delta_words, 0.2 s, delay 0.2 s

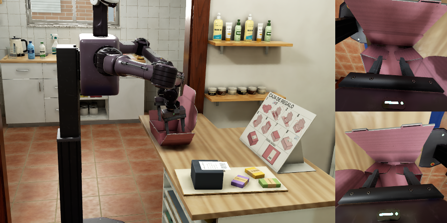R 61 621 1754, 13 98 16, -95 17 -26, 70. L 8 628 1971, 5 97 -23, 97 1 23, 48. Base. Camera 1583, 1 29 96, 100 -4 0

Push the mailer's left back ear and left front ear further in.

R right 10 up 45 near 37 tipaway 4 ccw 11 close 19 L left 1 down 7 away 2 tipaway 0 open 1 B500500500
